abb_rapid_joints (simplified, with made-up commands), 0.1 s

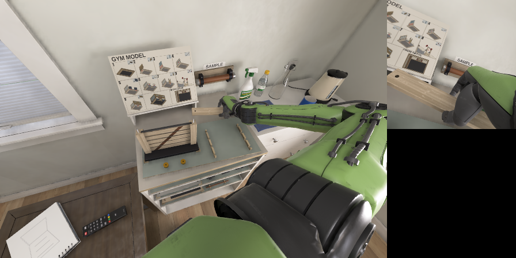R joints -30 82 112 -36 106, 486 -449 202, 42 7 -90, 82 -46 35, 20, tips 15 22 124, 15 70 125, 6 45 63, -10 42 56. Torso joints 830. Base. Head -33 52. Camera 112 -42 728, 52 -34 -79, -55 -84 0
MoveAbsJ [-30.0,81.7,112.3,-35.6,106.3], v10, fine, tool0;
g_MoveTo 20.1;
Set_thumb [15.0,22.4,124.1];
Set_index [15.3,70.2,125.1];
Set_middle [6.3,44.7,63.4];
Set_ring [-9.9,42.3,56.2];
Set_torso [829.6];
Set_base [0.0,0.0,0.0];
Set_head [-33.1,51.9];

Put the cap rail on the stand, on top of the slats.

MoveAbsJ [-21.4,68.0,117.6,-46.2,91.6], v600, fine, tool0;
g_MoveTo 5.1;
Set_thumb [16.1,36.3,121.1];
Set_index [16.5,56.9,121.5];
Set_middle [6.3,44.8,63.5];
Set_ring [-9.9,41.5,56.6];
